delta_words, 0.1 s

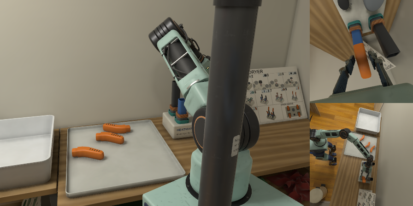R 319 377 1217, 68 71 20, -28 0 96, 51. Base. Camera 608, 0 35 94, 100 -1 0

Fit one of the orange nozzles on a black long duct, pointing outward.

R right 0 close 40 B500500500
